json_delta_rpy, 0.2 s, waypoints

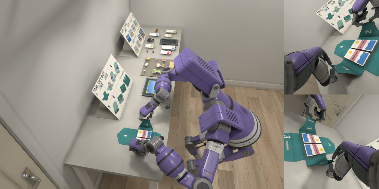R 478 -16 55, 15 -2 -99, 85 52 12, 8, tips 19 31 105, 18 65 108, 6 43 74, -10 40 66. L 518 229 67, 15 2 -99, -84 53 -12, 8, tips 19 -30 105, 18 -65 108, 7 -43 74, -10 -40 66. Base. Camera 398 847 1163, 8 -70 -71, -100 -6 -4

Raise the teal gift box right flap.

{"right": {"position": {"x": 1.2, "y": 12.1, "z": 6.0}, "rotation": {"roll": -0.4, "pitch": -0.3, "yaw": 0.5}, "thumb": {"thumb_x": 1.0, "thumb_y": -1.0, "thumb_z": 2.0}, "index": {"index_x": 0.6, "index_y": -0.1, "index_z": 0.2}, "middle": {"middle_x": -0.4, "middle_y": 0.1, "middle_z": -0.3}, "ring": {"ring_x": 0.0, "ring_y": -0.7, "ring_z": 0.8}}, "left": {"position": {"x": -3.0, "y": -16.2, "z": 4.0}, "rotation": {"roll": 0.0, "pitch": 0.1, "yaw": 0.0}, "grip": 0.10, "thumb": {"thumb_x": 1.0, "thumb_y": 2.0, "thumb_z": 3.0}, "index": {"index_x": -0.6, "index_y": 0.1, "index_z": -0.1}, "middle": {"middle_x": 0.0, "middle_y": 0.0, "middle_z": 0.1}, "ring": {"ring_x": 0.0, "ring_y": 0.0, "ring_z": 0.7}}, "base": {"forward": -0.1, "left": 0.4, "turn_left": 0.0}}
